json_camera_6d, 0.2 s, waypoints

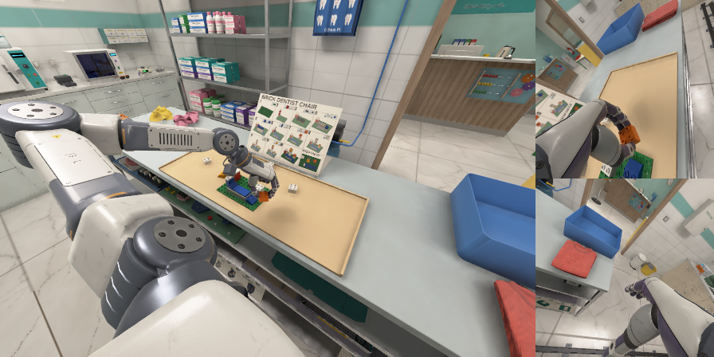R 537 339 -85, 0 78 63, 78 -39 48, 96, tips 15 -12 123, 21 106 124, 4 106 125, -13 107 122, -28 104 102. L -15 53 616, 0 78 62, -99 7 -9, 25, tips 15 -27 124, 23 -67 125, 6 -67 125, -10 -42 56, -22 -42 51. Base. Head 52 39. Camera 517, 0 -78 -63
{"right": {"position": [0.537, 0.339, -0.085], "rotation": [-0.621, -0.495, 0.608, 0.784, -0.392, 0.482], "gripper": 0.096, "thumb": [0.015, -0.012, 0.123], "index": [0.021, 0.106, 0.124], "middle": [0.004, 0.106, 0.125], "ring": [-0.013, 0.107, 0.122], "little": [-0.028, 0.104, 0.102]}, "left": {"position": [-0.015, 0.053, 0.616], "rotation": [0.112, 0.621, -0.776, -0.994, 0.069, -0.087], "gripper": 0.025, "thumb": [0.015, -0.027, 0.124], "index": [0.023, -0.067, 0.125], "middle": [0.006, -0.067, 0.125], "ring": [-0.010, -0.042, 0.056], "little": [-0.022, -0.042, 0.051]}, "base": [0.000, 0.000, 0.000], "head": [0.901, 0.682]}

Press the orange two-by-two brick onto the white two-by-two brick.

{"right": {"position": [0.537, 0.339, -0.085], "rotation": [-0.621, -0.495, 0.608, 0.784, -0.392, 0.482], "gripper": 0.096, "thumb": [0.015, -0.012, 0.123], "index": [0.021, 0.106, 0.124], "middle": [0.004, 0.106, 0.125], "ring": [-0.013, 0.107, 0.122], "little": [-0.028, 0.104, 0.102]}, "left": {"position": [-0.022, 0.032, 0.644], "rotation": [0.365, 0.588, -0.722, -0.931, 0.231, -0.283], "gripper": 0.011, "thumb": [0.019, -0.060, 0.111], "index": [0.021, -0.049, 0.119], "middle": [0.005, -0.050, 0.118], "ring": [-0.011, -0.043, 0.056], "little": [-0.022, -0.042, 0.051]}, "base": [0.000, 0.000, 0.000], "head": [0.901, 0.682]}
